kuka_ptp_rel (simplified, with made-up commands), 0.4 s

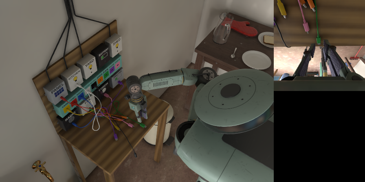R joints 78 102 -80 127 114 -98 -128, 542 -84 76, -20 -1 -98, -2 -100 1, 26. Torso joints 604. Base. Camera 81 568 1250, 39 -51 -77, -80 -60 0

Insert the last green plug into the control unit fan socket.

PTP_REL {A1 -0.97, A2 -1.64, A3 -2.72, A4 0.39, A5 -3.13, A6 1.05, A7 -1.02}
